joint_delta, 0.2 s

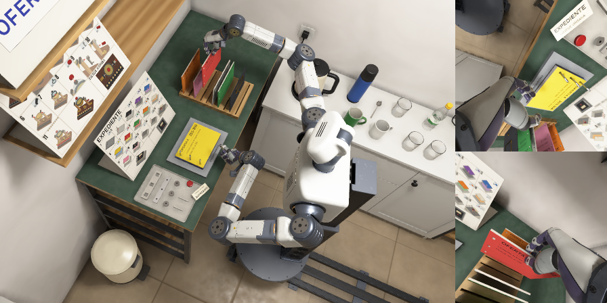R joints 71 79 -53 81 76 -74 14, 552 -582 303, -5 3 -100, 97 -24 -6, 0, tips 15 40 124, 24 53 125, 6 53 125, -10 42 56, -22 41 51. L joints 53 3 -92 112 16 -82 -111, 410 -182 122, 78 -60 -20, 19 -8 98, 39, tips 15 -20 124, 24 -74 125, 6 -75 126, -10 -41 66, -21 -39 60. Torso joints 779. Camera 397 645 1703, -1 -46 -89, -98 -17 10

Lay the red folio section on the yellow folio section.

R541462504533497364592500t506540475i494479489m499479487r500500500l500500500 L488631431645329584498499t500500500i500500500m500501500r500500500l501500500 T499
